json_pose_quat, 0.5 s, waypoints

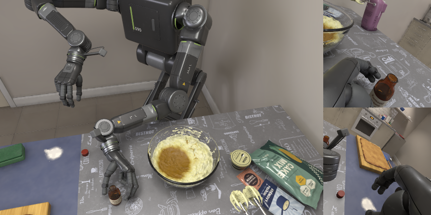R 518 -15 180, 28 15 -95, 90 32 31, 38, tips 15 20 125, 24 74 126, 6 73 125, -10 40 66, -22 39 59. L 664 295 41, 81 30 -50, 34 -94 -2, 60, tips 15 -9 125, 23 -84 125, 7 -84 126, -10 -41 61, -22 -40 55. Camera 888 627 780, -60 -41 -69, -56 83 -1
{"right": {"position": [0.518, -0.015, 0.180], "rotation": [0.074, 0.567, 0.808, 0.143], "gripper": 0.038, "thumb": [0.015, 0.020, 0.125], "index": [0.024, 0.074, 0.126], "middle": [0.006, 0.073, 0.125], "ring": [-0.010, 0.040, 0.066], "little": [-0.022, 0.039, 0.059]}, "left": {"position": [0.664, 0.295, 0.041], "rotation": [0.095, -0.854, -0.143, -0.492], "gripper": 0.060, "thumb": [0.015, -0.009, 0.125], "index": [0.023, -0.084, 0.125], "middle": [0.007, -0.084, 0.126], "ring": [-0.010, -0.041, 0.061], "little": [-0.022, -0.040, 0.055]}}

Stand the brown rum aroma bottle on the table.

{"right": {"rotation": [0.074, 0.567, 0.808, 0.142], "little": [-0.021, 0.040, 0.059]}, "left": {"position": [0.654, 0.291, 0.048], "gripper": 0.062, "thumb": [0.015, -0.007, 0.124], "index": [0.023, -0.085, 0.125], "middle": [0.007, -0.085, 0.126], "ring": [-0.010, -0.040, 0.065], "little": [-0.022, -0.040, 0.058]}}
